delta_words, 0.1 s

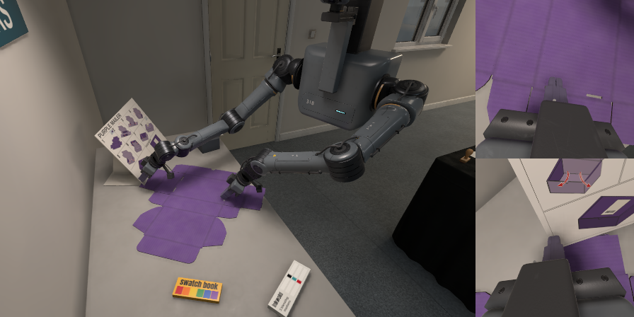R -421 714 917, -62 77 12, 18 -1 98, 0. L -46 740 835, -59 80 13, 21 0 98, 0. Base. Camera 760, 1 55 84, 100 -2 0

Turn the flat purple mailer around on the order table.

R left 11 up 1 away 7 cw 1 tipleft 1 L right 12 down 13 near 2 tipnear 1 tipright 3 open 5 B500500500
